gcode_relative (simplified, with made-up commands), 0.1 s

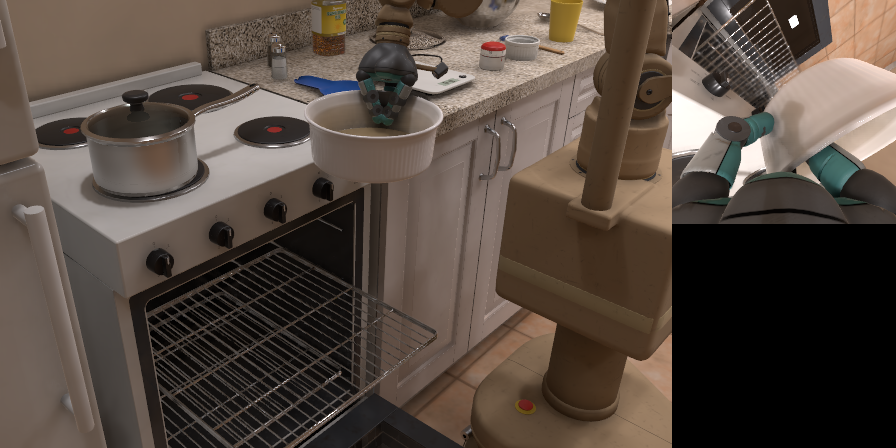R 302 402 992, -20 38 -91, -44 79 42, 5, tips 0 -22 120, 8 5 119, -6 4 118. Camera -439 1291 1414, 61 -63 -49, -72 -69 0

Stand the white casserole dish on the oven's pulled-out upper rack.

G91 G1 X-8.3 Y15.5 Z-12.7 A0.1 B-0.2 C3.7 S7.9
